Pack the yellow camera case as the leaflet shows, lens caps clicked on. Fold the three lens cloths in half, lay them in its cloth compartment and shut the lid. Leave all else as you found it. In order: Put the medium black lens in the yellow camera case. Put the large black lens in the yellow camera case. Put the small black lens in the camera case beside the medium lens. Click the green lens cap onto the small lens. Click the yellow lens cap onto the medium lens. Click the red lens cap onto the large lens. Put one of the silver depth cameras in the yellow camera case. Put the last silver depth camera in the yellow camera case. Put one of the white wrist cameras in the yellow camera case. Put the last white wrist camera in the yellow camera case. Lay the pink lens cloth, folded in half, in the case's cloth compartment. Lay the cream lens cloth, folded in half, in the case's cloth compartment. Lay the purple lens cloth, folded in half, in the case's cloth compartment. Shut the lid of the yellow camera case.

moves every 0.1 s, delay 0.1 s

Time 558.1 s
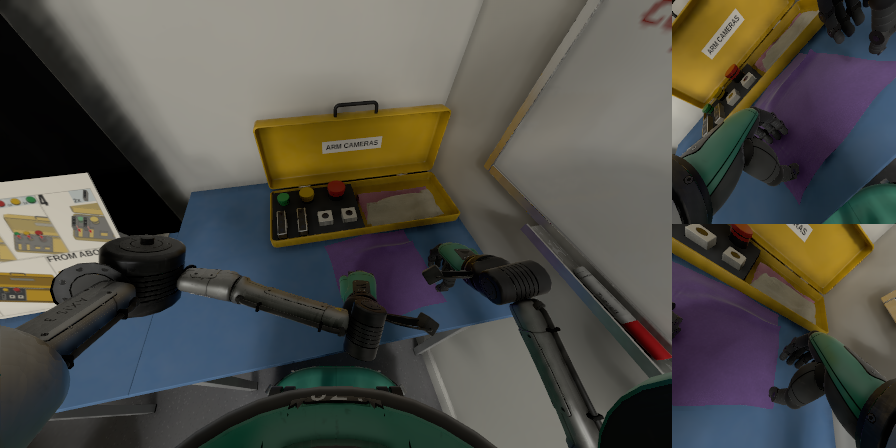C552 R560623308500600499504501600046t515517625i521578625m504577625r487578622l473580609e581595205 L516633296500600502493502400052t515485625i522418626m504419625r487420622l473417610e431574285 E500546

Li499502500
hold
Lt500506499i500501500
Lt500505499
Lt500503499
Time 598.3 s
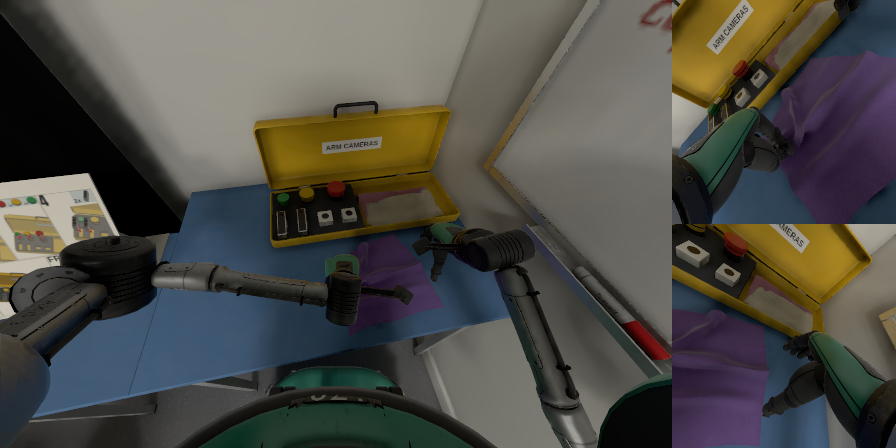C552 R557618318500600499504501600092t515493625i521600626m504600625r487600622l473598605e580599219 L507633307500600501495501400000t511451620i520457623m504446625r487453621l473451610e422571284 E500546

L500493500500501500500
L500494500500502500500i500505497r500496500l500497500
L500494500t504498499i501501500m500503499l500496500
L500493501500501500500t503506502i502496502m499501500
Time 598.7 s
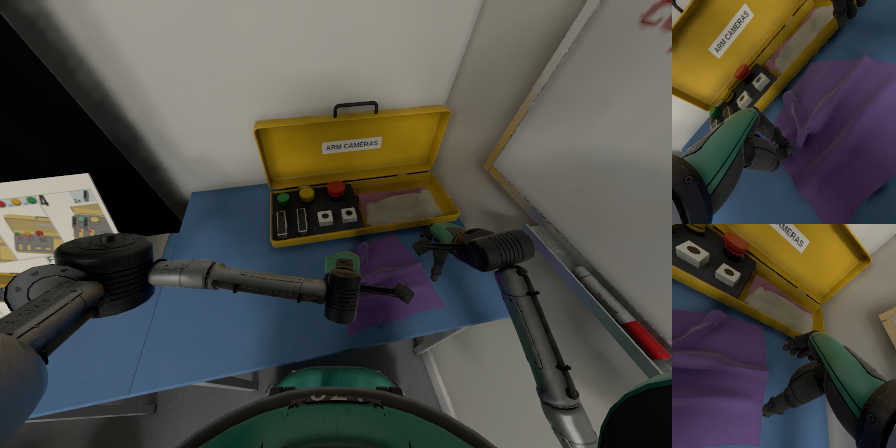C552 R557618318500600499504501600092t515493625i521600626m504600625r487600622l473598605e580599219 L507630307500600501493501400000t511451620i520457623m504446625r488453621l473451610e421571284 E500546

L500493500500501500500t502509502i502494502m499500500
L500494500
L500496500t501507502
Li502494502
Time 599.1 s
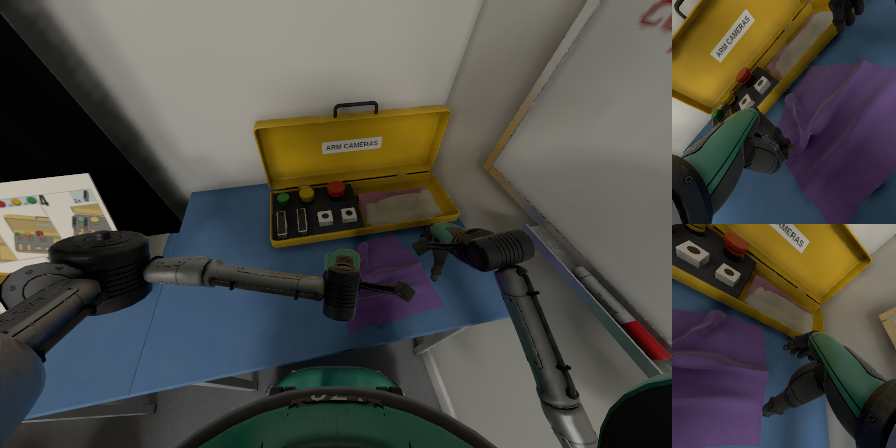C552 R557618318500600499504501600092t515493625i521600626m504600625r487600622l473598605e580599219 L507627307500600501492501400000t511454620i522456623m503446625r487449621l473448610e420570285 E500546

Lt502506502
Lt502506502
R500499501 Lt501506502i503493503l500499500
R502497504 L500500499500498500500t501510502i503490503m500497500r500495501l499495500
R504495508 L500501498500495500500t501516502i503482504m500490500r500491500l498489500
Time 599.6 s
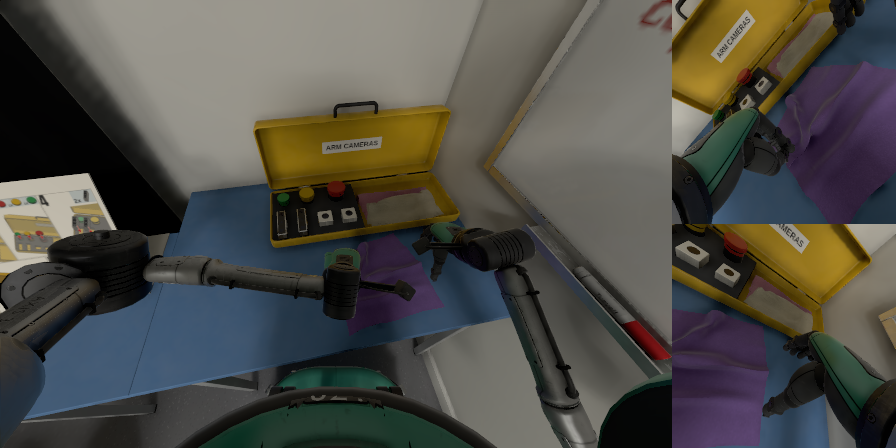C552 R557618318500600499504501600092t515493625i521600626m504600625r487600622l473598605e580599219 L507627307500600501492501400000t511458621i523453625m503445625r487449621l473447610e420569285 E500546

R505494511 L500502497500493500500t501516501i501481502m501486500r500483500l499484500
R505494512 L500502497500493500500t501512501i500483501m501488500l500489500
R505493512 L500501498500493500500t502507501i499490499r500490500l500492500
R505493511 L500501498500493500500t501502501i498496499l501496499
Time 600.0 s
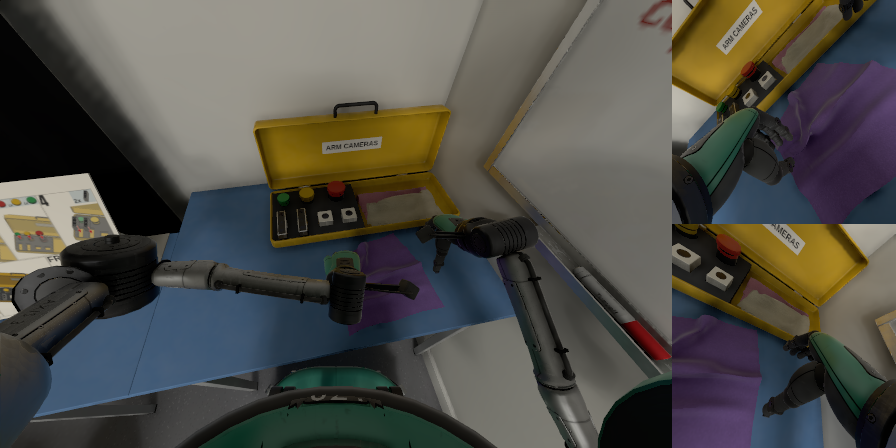C552 R559616323500600498504502600092t515493625i521600626m504600625r487600622l473598605e580599224 L507628306500600501501501400028t512475623i525432627m504432625r487433622l472432610e422571284 E500546

R505494511 L500501497500493500500t501501501i498499499e507502501
R504494510 L500501497500493500500i498500499
R503496507 L500501498500493500500l500499500
L500501498500494500500t501499500
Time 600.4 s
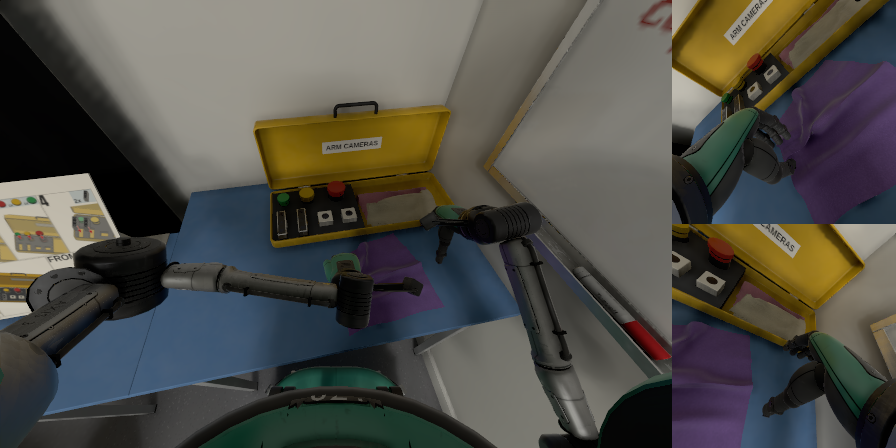C552 R561613327500600499504501600092t515493625i521600626m504600625r487600622l473598605e581599229 L507628305500600501512501401031t513477624i522430626m504430625r487431622l473429609e425573284 E500546

R500499500 L499501498500494500500t502499501i499500500
L500501497500493500500
L500502497500493500500
L500502498500494500500
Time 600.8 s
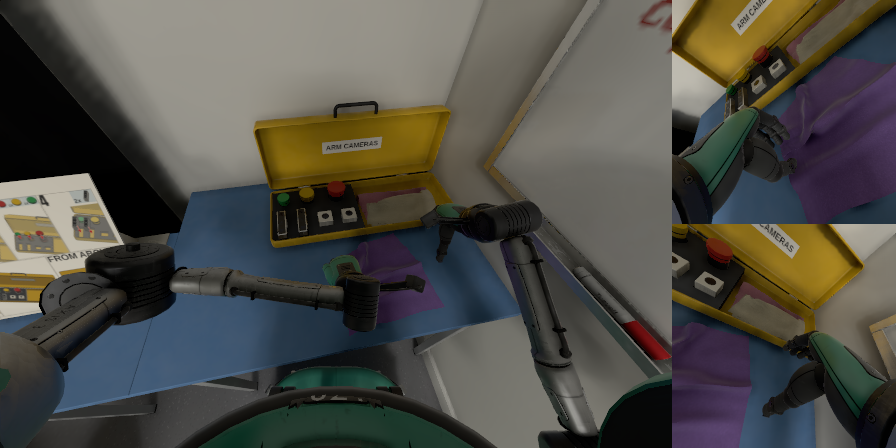C552 R561613327500600499504501600092t515493625i521600626m504600625r487600622l473598605e581599230 L507629304500600501521501402031t515476625i521430626m504430625r487431622l472428609e427575283 E500546

L500506499500496500500
L500511499
L500510499
L500506500
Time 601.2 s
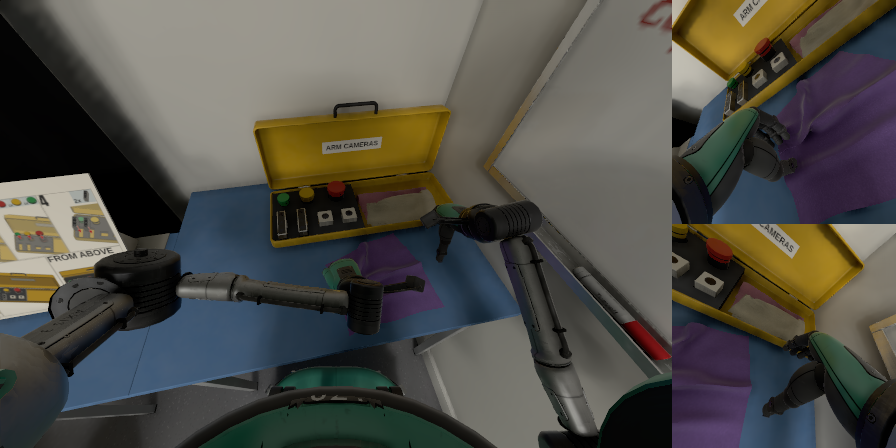C552 R561613327500600499504501600092t515493625i521600626m504600625r487600622l473598605e581599230 L507632303500600501526501403030t515476625i521430626m504430625r487431622l472428609e429577282 E500546

L500504501
L500504500
L500504500
L500505500t500502500i500498500m500498500r500497500l500498500
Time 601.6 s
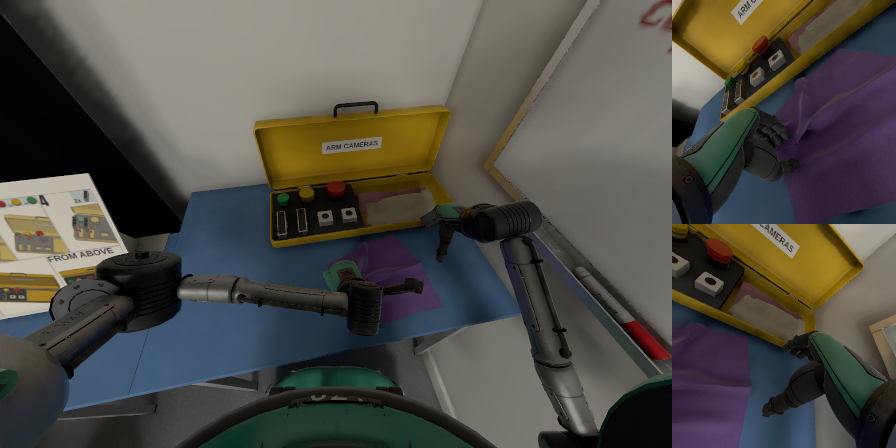C552 R561613327500600499504501600092t515493625i521600626m504600625r487600622l473598605e581599230 L507634304500600501526501403030t515476625i521430626m504430625r487431622l472428609e429578281 E500546

L499505501t500503500m500497500l500497500
L499505502l500498500
L498505503t501507500i500495500m500494501r500496500l500496500
L498505503t501505500i500495500m500497500r500498500l500498500
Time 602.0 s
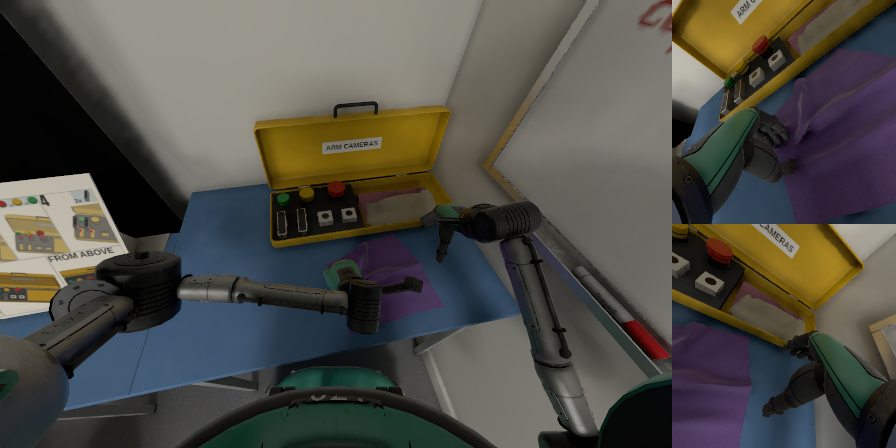C552 R561613328500600499504501600092t515493625i521600626m504600625r487600622l473598605e581599230 L507634304501600501526500403034t514478624i521429625m504428625r487428622l472426609e429578282 E500546

L498505503t502509500i500492500m500494500r500495500l500495500
L498505503t502506500i500495500m500495500r500498500l500498500
L498505503t502510500i500491500m500491501r500494500l500495500
L498504503r500497500l500497500
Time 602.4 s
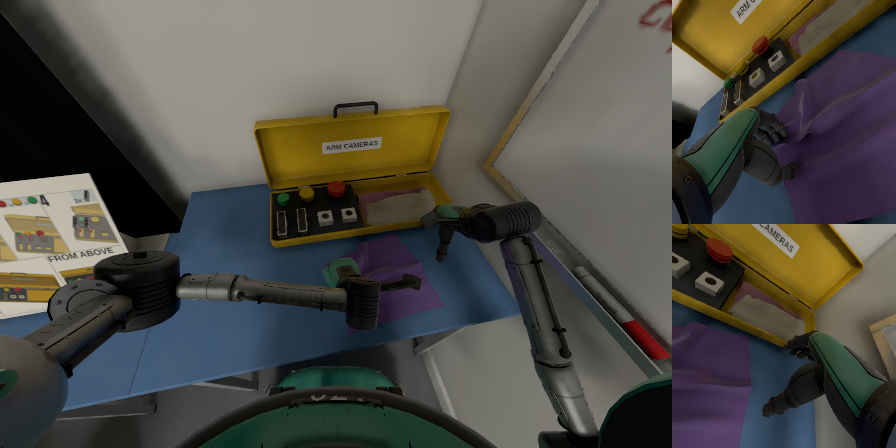C552 R561613327500600499504501600092t515493625i521600626m504600625r487600622l473598605e581599230 L507634306501600501526500403044t514483624i521425625m504424625r487423622l473422609e429578282 E500546

L498504503500499501500t502512500i500488499m500489500r500494500l500494500
L498504503t502510501i500492500m499491501r500498500l500497500
L499504503t502514500i500493500m499487500r500494500l500494500
L499504503i500500501r500496500
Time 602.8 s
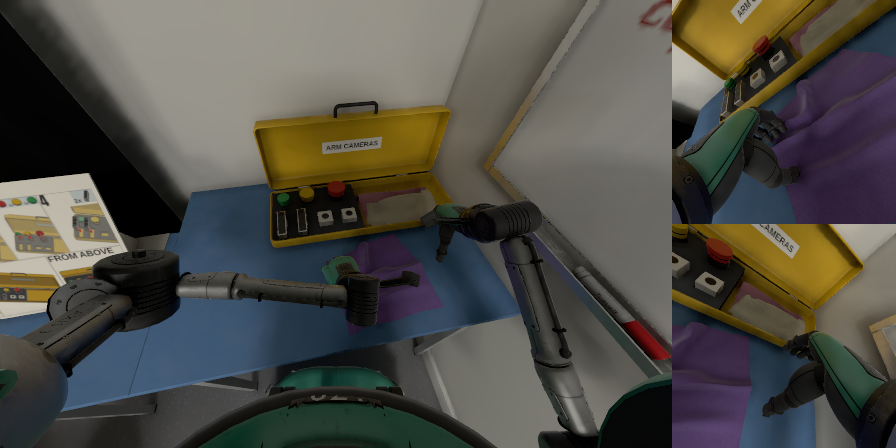C552 R561613327500600499504501600092t515493625i521600626m504600625r487600622l473598605e581599230 L506634307500600500526500404061t514490624i521413625m504415625r487418622l472415609e429577282 E500546

L499505502t503515499i500499500m500489500r500494500e500498502
L499505501t503514499i500499500m500491500r500495500l500497500
L499505501t503515499i500496500m500492500r500495500l500496499
L499504501500499500500t503514499i500493500m500492500r500495500l500495498
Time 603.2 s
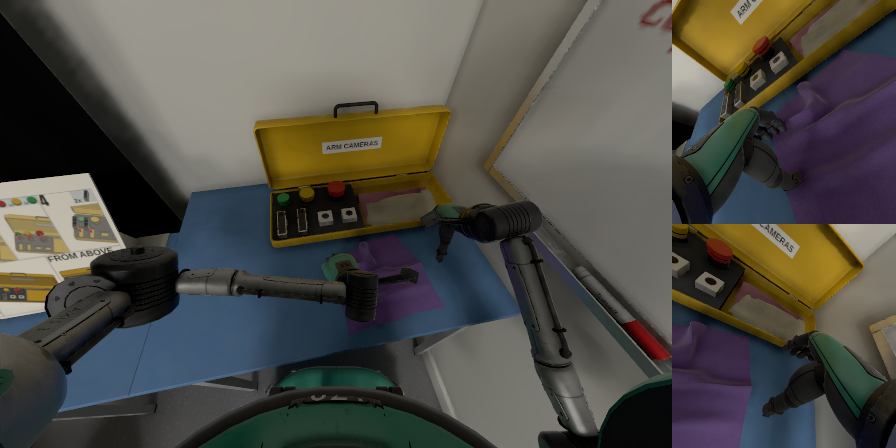C552 R561613327500600499504501600092t515493625i521600626m504600625r487600622l473598605e581599230 L506634308500600501526500404073t515498624i521413625m504407625r487411622l472410609e428576283 E500546

L498504502t502512499i500491500m500491500r500495500l500495498
L498504504t499498501i500489500m501491500r500495500
L497504505t498494501i500488499m501491500r500496500l500496499
L497504506t498495501i500486498m501490500r500494500l500496498
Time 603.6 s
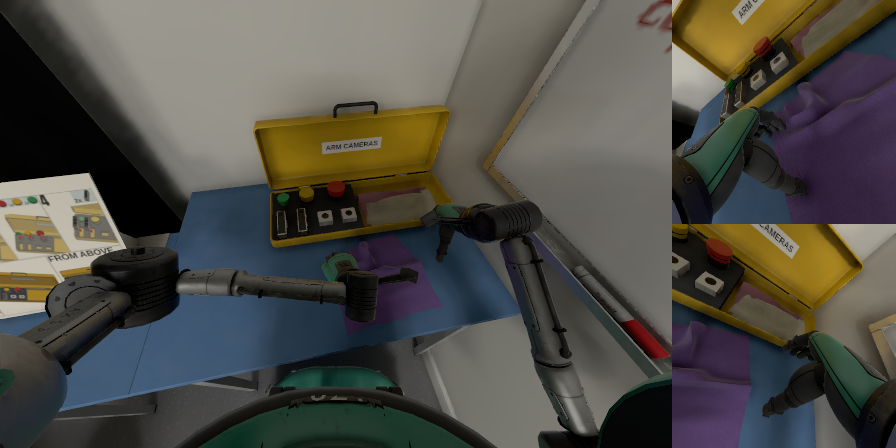C552 R561613328500600499504501600092t515493625i521600626m504600625r487600622l473598605e581599230 L506634309500600501527501404090t517509623i521407626m504401625r487405622l472405607e428576283 E500546

L497504506t498497501i501488498r500496500
L497504505t498497501m500492500
Lm500493500
Lt499495501i500501500
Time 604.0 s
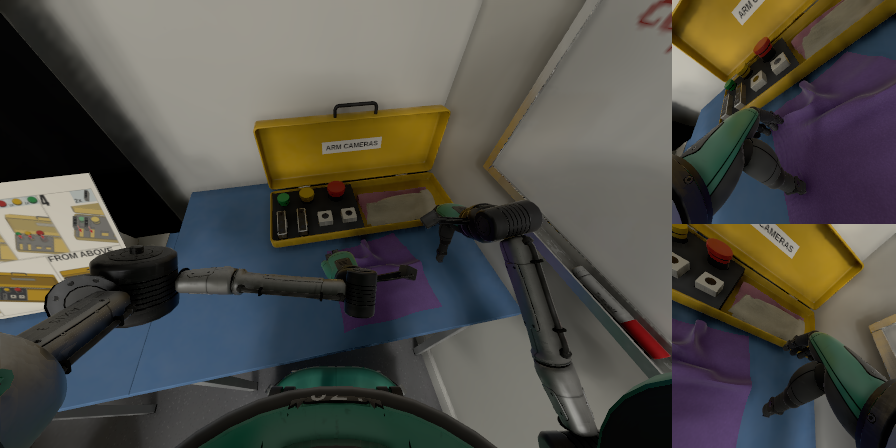C552 R561613328500600499504501600092t515493625i521600626m504600625r487600622l473598605e581599230 L506634310500600501527501404096t515508624i521394624m505399625r487401622l473404607e428576283 E500546

L498501502i500503500m499494500
L498498502t499494501i500504500
L498496502t499495501i500504500m499497500
L499494501t500495501i500504501m500502500r500503500l499499500
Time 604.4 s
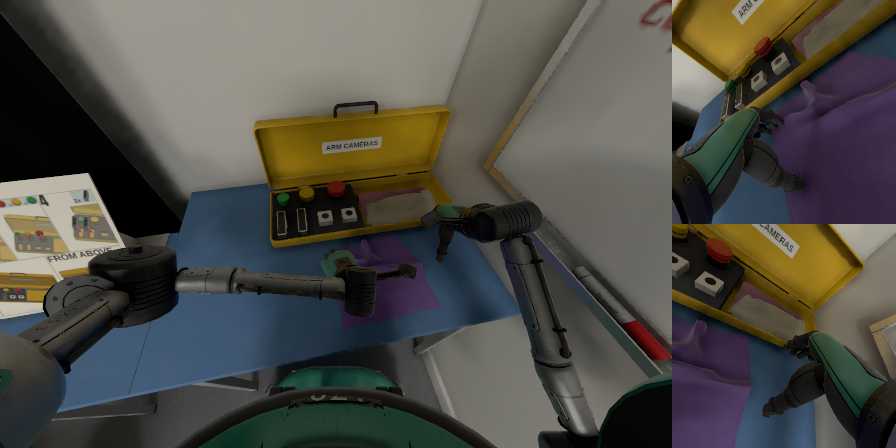C552 R561613327500600499504501600092t515493625i521600626m504600625r487600622l473598605e581599230 L505634310500600501527501404093t515504624i521398624m504394625r487401622l473404607e428576282 E500546

L500495500t500502500m500507500r500499500l499497499
L500497499r500499500
hold
hold
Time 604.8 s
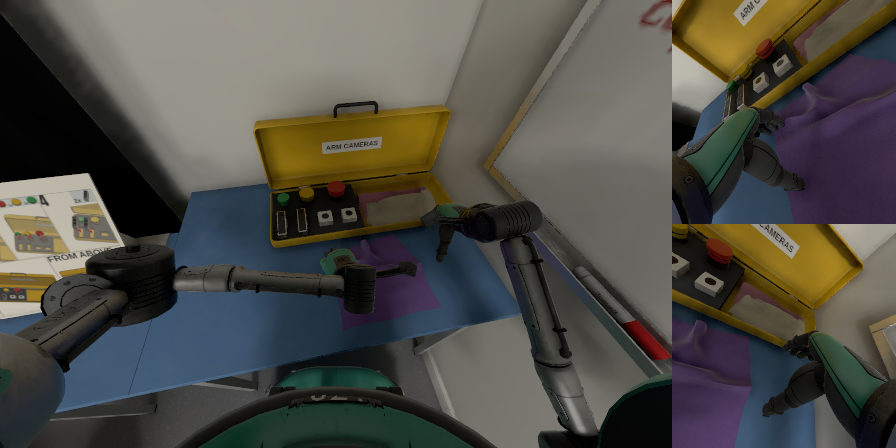C552 R561613327500600499504501600092t515493625i521600626m504600625r487600622l473598605e581599230 L505632310500600501527501404089t514504625i521401625m504400625r487401622l472402606e428576283 E500546

L500500502t501498500i500503500m500503500r500502500l500502501
L500500503500501500500t501496500i500505500m500505500r500504500l500503501
L500500503t500498500i500502500m500501500r500504500
L499500503500502500500t500491501i500505501m500503501r500503500
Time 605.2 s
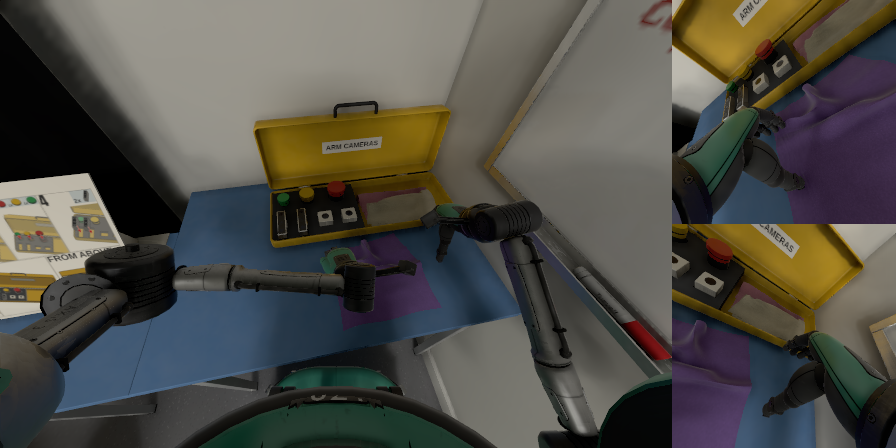C552 R561613327500600499504501600092t515493625i521600626m504600625r487600622l473598605e581599230 L505632311500600501526501404082t515502625i521405625m504404625r487403622l472404607e427575283 E500546

L499500504t500499500i500501500m500502500
L500500503500502500500t500494500i500504500m500503500
L500501502t500487500i500508500m500505500r500506500l500504502
L500503501t500502499i500498500m500500501r501500500l500500501
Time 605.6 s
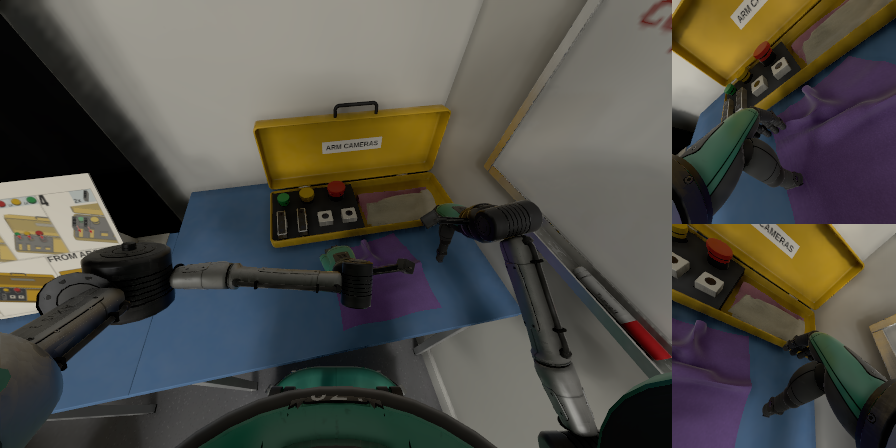C552 R561613327500600499504501600092t515493625i521600626m504600625r487600622l473598605e581599230 L505632313500600501524501403075t515497625i521408626m504406625r487405622l472405606e427575283 E500546

L500505500i500496500m500499500r500499500
L500505500
L500505500
L500505500
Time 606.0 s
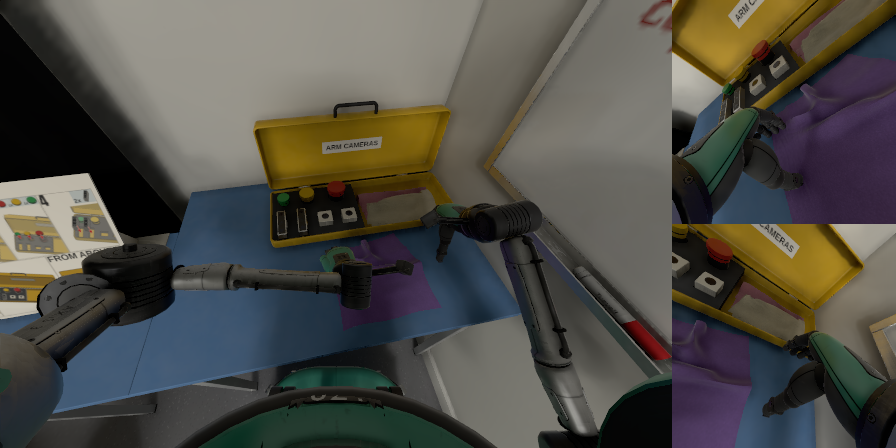C552 R561613327500600499504501600092t515493625i521600626m504600625r487600622l473598605e581599230 L505634313500600501524501403078t515499624i521406626m504407625r487406622l473407608e427575283 E500546

L500504499500500500500
hold
Lt501501501m501498501
hold
Lt501499501i500501500m501501501r500502500l499500500
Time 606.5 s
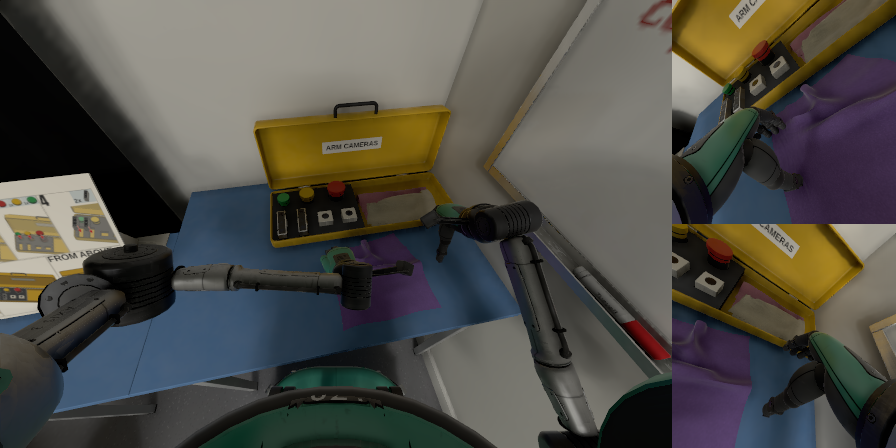C552 R561613327500600499504501600092t515493625i521600626m504600625r487600622l473598605e581599230 L505634313500600501524501403078t514499624i521406626m504407625r487406622l473407608e427575283 E500546

L500505498t501496500r500506500l500503501
L500505497t501485500i500506501m500504500
L500505496t502469498i499514501m500509500
L500505497t503455492i499522500m500514499
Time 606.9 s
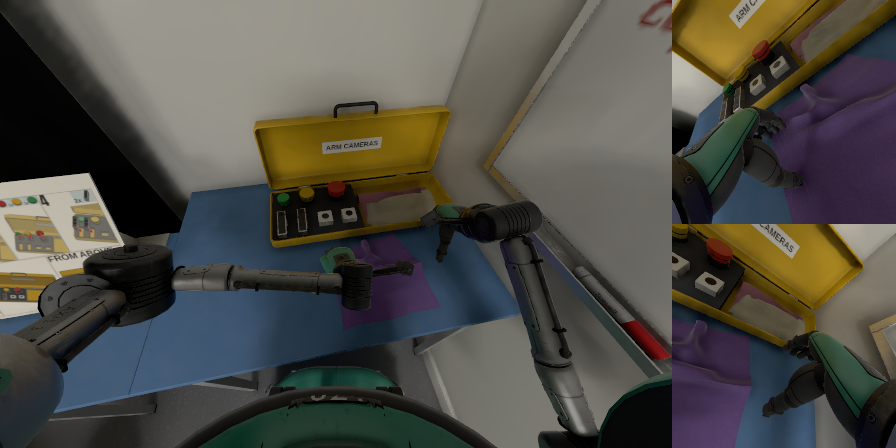C552 R561613327500600499504501600092t515493625i521600626m504600625r487600622l473598605e581599230 L505634312500600501524501403073t514496625i521409626m504407625r487411622l473411609e427576283 E500546

L499505498t504455490i499521498m500514498r500502500l499499500e501499501
L499505499t504462487i500521495m500515497r500506500l499504500
L500505495t501487494i500522495m500516498r500512500l499509500
L501504494t497531508i501500500m500501502r500510500
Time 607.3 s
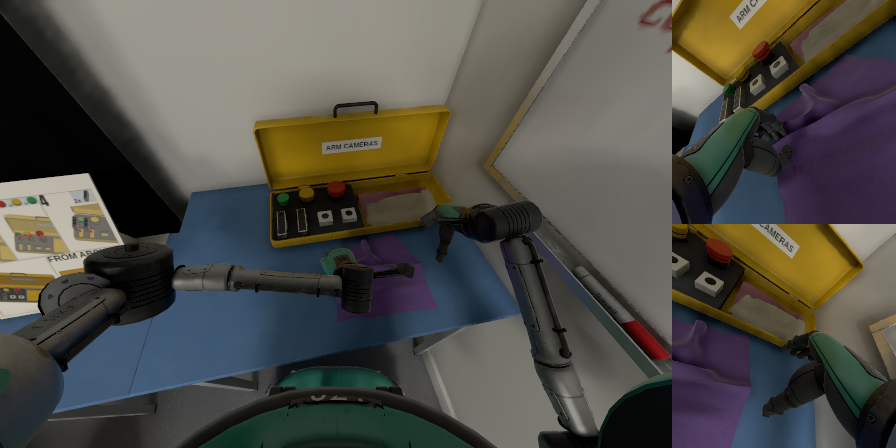C552 R561613327500600499504501600092t515493625i521600626m504600625r487600622l473598605e581599230 L505634312500600502524502403014t518452616i520424625m504422623r487413622l473413610e427575283 E500546

L501503494t497541511i501486502m500490503r500500499l500499499
L501502494t498526508i501492502m500497502r500505500l500505500
L500503496t499515502i501489501m500494501r500499500l500499500
L500504496t499512501i500499500m500498500r500502500l500502500
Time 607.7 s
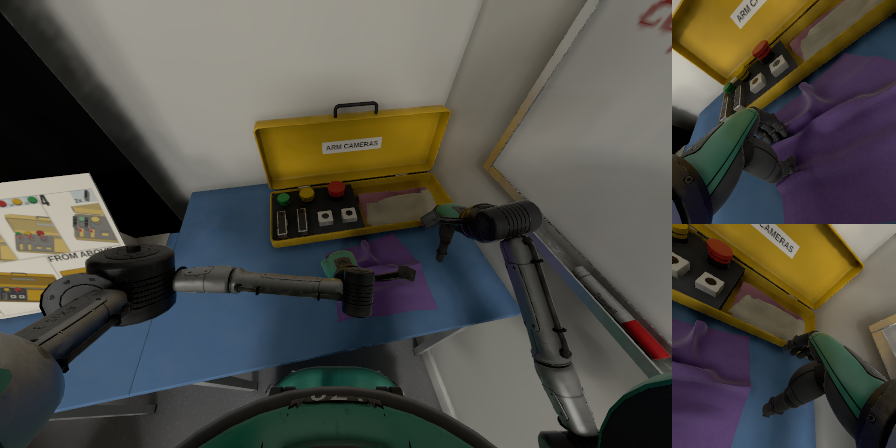C552 R561613328500600499504501600092t515493625i521600626m504600625r487600622l473598605e581599230 L506634311500600502524502403037t515475623i521422626m504423625r487420621l472419609e427576283 E500546

L501504495t499513501i499500500m500498500r500499500l500498500
L501504494i499504500m500501501r500502500l500502500
L501504494t500506502i500502500m500499501l500501500
L501504494t500496500i500503500m500502500r500504500l500504500
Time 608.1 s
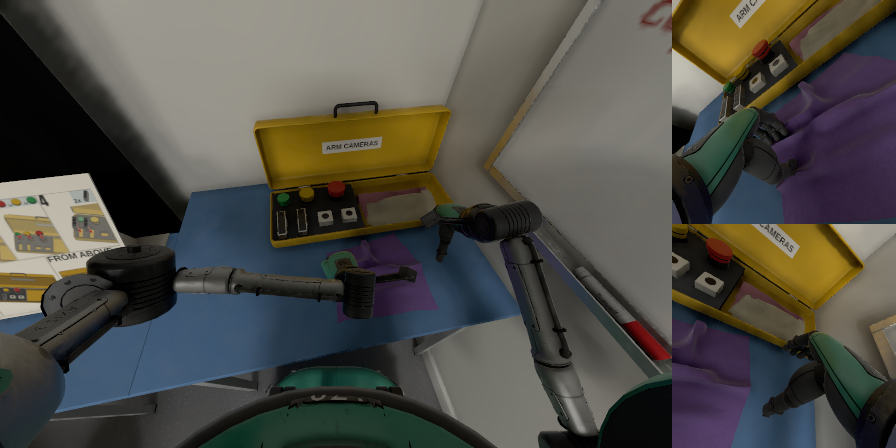C552 R561613327500600499504501600092t515493625i521600626m504600625r487600622l473598605e581599230 L506634310500600502524502403042t515478624i521421626m504421625r487423622l472420610e428576283 E500546

Lt501487498i500505499m500505499
Lt501486497i500507499m500507499r500503500l500503500
Lt501489498i500505499r500502500l500502500
Lt500511501i500498500m500505500r500498500l500498500
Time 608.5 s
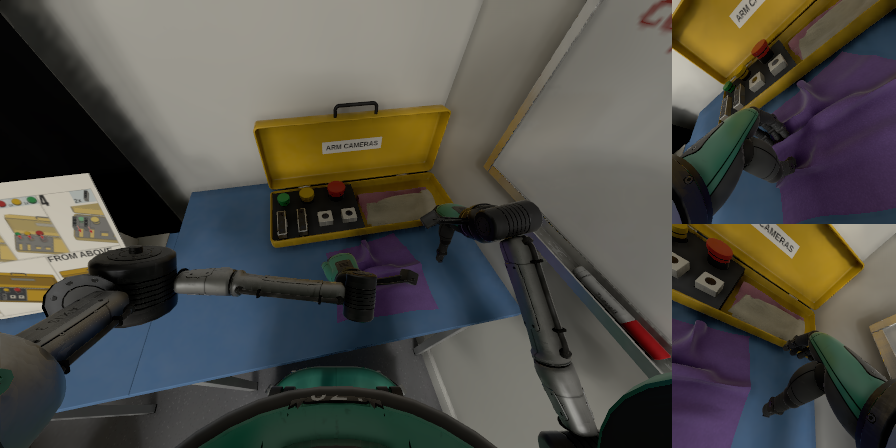C552 R561613327500600499504501600092t515493625i521600626m504600625r487600622l473598605e581599230 L506634309500600502524502403032t515470623i521427625m504420625r487426622l472424609e428576283 E500546

Lt499515503i500496501m501505501
Lm501506500
L500504497499500500500t499510501
Lt499510501m500506500
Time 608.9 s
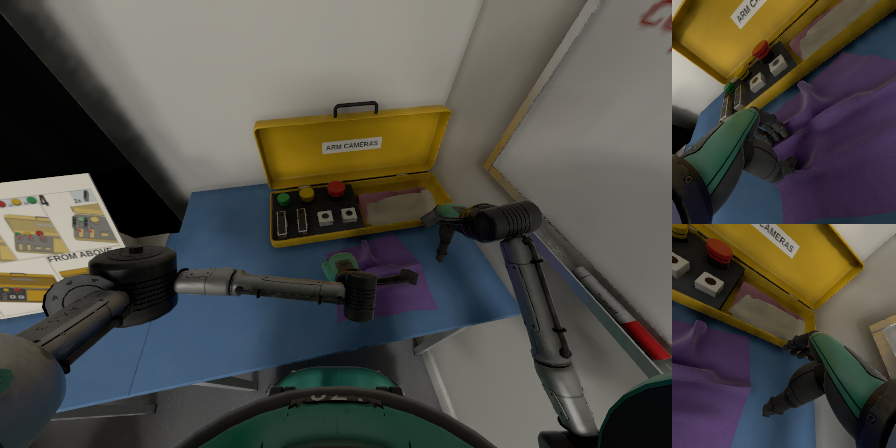C552 R561613327500600499504501600092t515493625i521600626m504600625r487600622l473598605e581599230 L506634309500600502524502403036t515475624i521425626m504422626r487425622l473422610e428576283 E500546

Lt500512501i500501500m500504500
Lt500513502
L499503497t500506502i500503500m500505500r500502500l500501500
L500503496500500500500t500500501i500506500m500506500r500505500l500504500
Lt500499501i500506500m500506500r500505500
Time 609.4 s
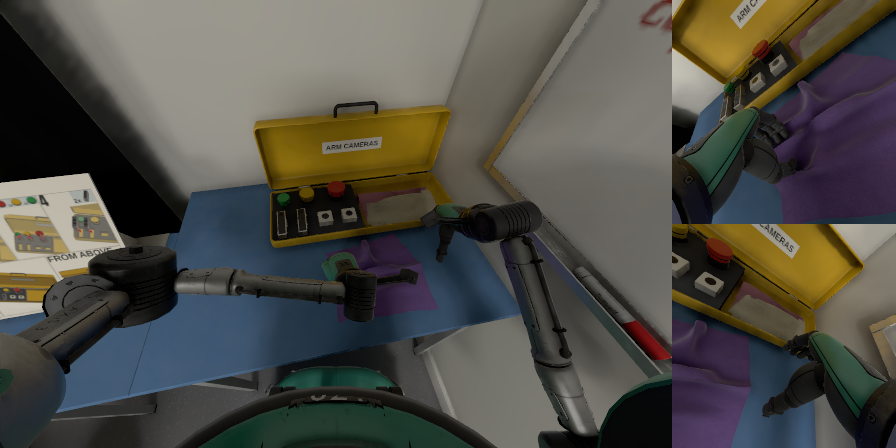C552 R561613327500600499504501600092t515493625i521600626m504600625r487600622l473598605e581599230 L506634309500600502524502403035t515476624i521426626m504428626r487425622l473422610e428576282 E500546

Lt500498501i500506500m500506500r500505500l500504500
L499503499t500498501i500506500m500506500r500505500l500504500
Lt500498501i500506500m500506500r500505500l500504500
Lt500496500i500506500m500506500r500505500l500504500
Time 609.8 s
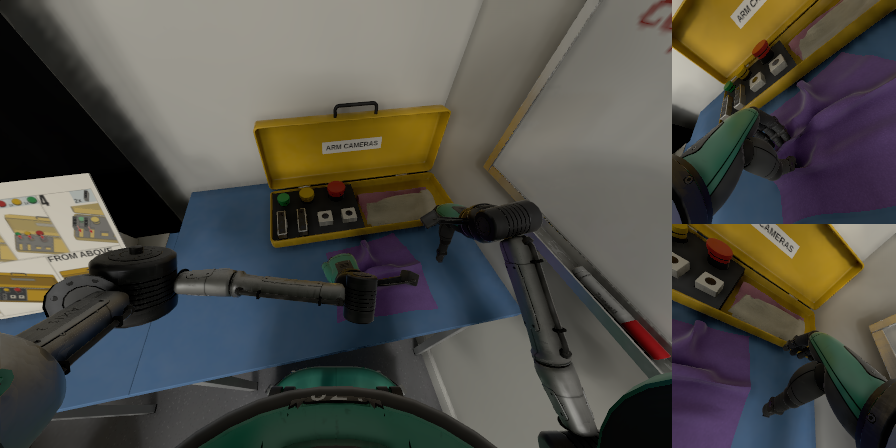C552 R561613327500600499504501600092t515493625i521600626m504600625r487600622l473598605e581599230 L506634308500600502524502403023t515472624i521433626m504436626r487431622l473427610e428576283 E500546

L499504500t500495500i500507500m500506500r500505500l500505500
Lt500494500i500507500m500506500r500505500l500505500
Lt500494500i500507500m500506500r500505500l500506500
Lt500493499i500507499m500506499r500505500l500506500
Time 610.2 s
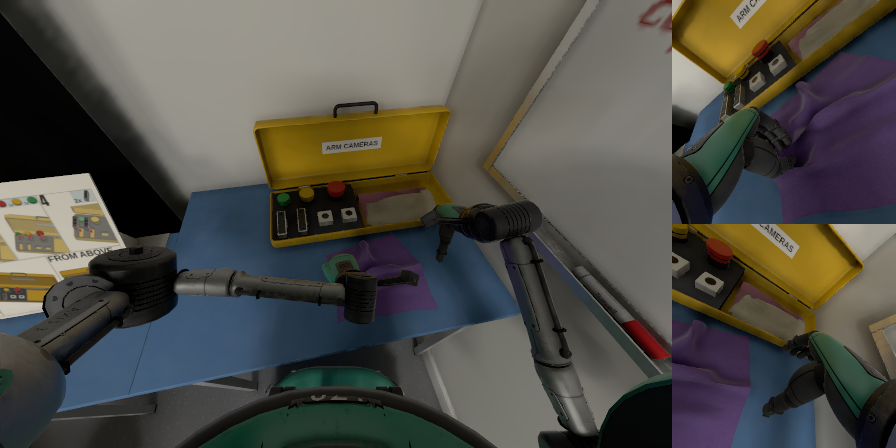C552 R561613328500600499504501600092t515493625i521600626m504600625r487600622l473598605e581599230 L506634308501600502524502403014t515470625i521441626m504443626r487437622l473433610e428576283 E500546

Lt500491499i500507499m500506499r500505500l500506500
Lt500491499i500506499m500506500r500505500l500506500
Lt500490499i500505500m500505500r500506500l500506500
Lt500489498i500504499m500504500r500506500l500506500
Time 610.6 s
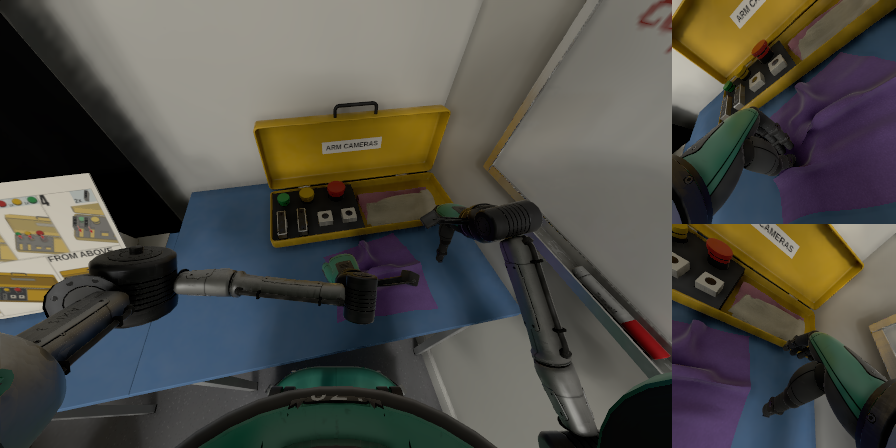C552 R561613328500600499504501600092t515493625i521600626m504600625r487600622l473598605e581599230 L507634308501600502524501403004t515469626i521449625m504450625r487444622l473440610e428576283 E500546

Lt500488498r500506500l500506500
Lt500487498r500506500l500506500
Ll500505499
Lt501486498
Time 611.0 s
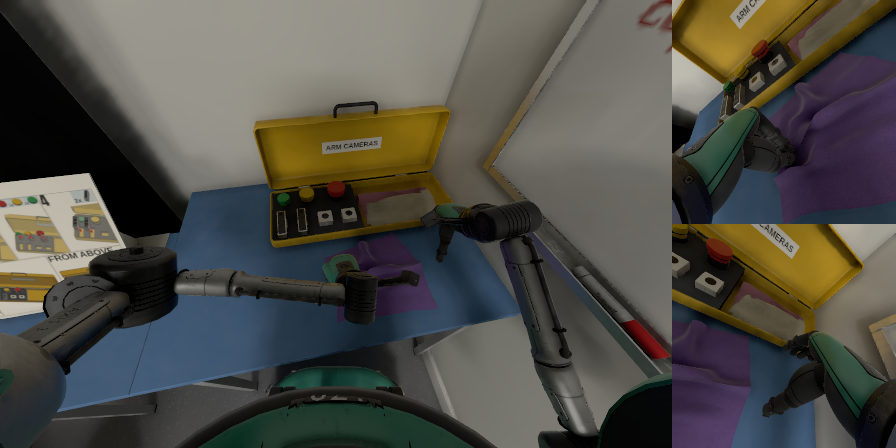C552 R561613328500600499504501600092t515493625i521600626m504600625r487600622l473598605e581599230 L507634308501600501524501403000t514467626i521456623m504454625r487451622l472448610e428576283 E500546

Lt501487496i501500500m500501499
Lt502478493i500504498m500503498
Lt503470488i499508496m500505497
Lt503471488i498509496
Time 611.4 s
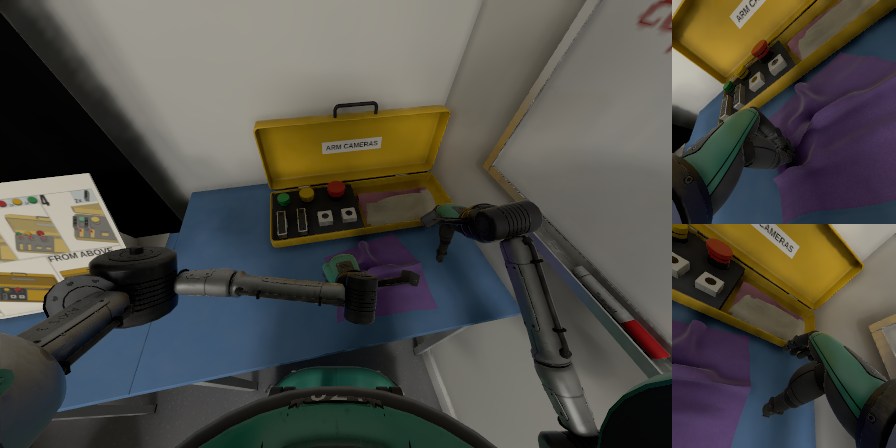C552 R561613328500600499504501600092t515493625i521600626m504600625r487600622l473598605e581599230 L507634308501600501524501403000t514464626i521456623m504455625r487453622l473451609e428576283 E500546

hold
hold
Li496507497
hold
Li497508496
